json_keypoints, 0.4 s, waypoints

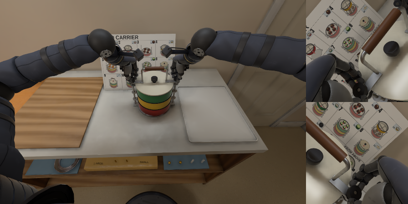R 601 9 1036, -1 0 -100, 91 40 0, 18, tips 13 30 124, 25 62 125, 6 63 125, -10 41 57, -21 40 52. L 551 205 1035, 0 0 -100, -99 12 0, 18, tips 17 -30 124, 24 -63 126, 6 -63 125, -10 -41 57, -21 -40 52. Base. Head 12 48. Camera 127 17 1384, 66 14 -74, 21 -98 0
{"right": {"points": [601.4, 8.9, 1156.3, 583.3, 1.6, 1036.4, 618.1, 16.9, 1036.3], "thumb": [13.3, 29.7, 124.0], "index": [24.6, 62.4, 125.0], "middle": [5.7, 63.1, 125.4], "ring": [-9.8, 41.0, 57.3], "little": [-21.5, 40.4, 52.1]}, "left": {"points": [551.0, 204.7, 1155.1, 532.3, 207.0, 1035.1, 569.8, 202.6, 1035.1], "thumb": [16.5, -30.3, 123.9], "index": [24.2, -63.2, 125.6], "middle": [5.7, -62.9, 125.1], "ring": [-10.0, -40.9, 57.3], "little": [-21.4, -40.5, 52.1]}, "base": [0.0, 0.0, 0.000], "head": [0.210, 0.836]}

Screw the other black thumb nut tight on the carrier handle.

{"right": {"points": [601.1, 8.3, 1156.6, 589.0, 7.8, 1036.6, 612.3, 10.1, 1036.5], "thumb": [19.3, 53.8, 116.0], "index": [21.8, 50.2, 120.9], "middle": [5.8, 50.9, 120.2], "ring": [-10.7, 42.3, 55.8], "little": [-21.5, 41.5, 51.1]}, "left": {"points": [551.4, 204.5, 1154.8, 541.2, 208.8, 1034.8, 562.0, 198.9, 1034.8], "thumb": [16.8, -53.2, 115.9], "index": [22.2, -50.2, 120.6], "middle": [6.0, -52.4, 121.0], "ring": [-9.9, -42.2, 55.8], "little": [-21.0, -40.6, 51.9]}, "base": [0.0, 0.0, -0.001]}
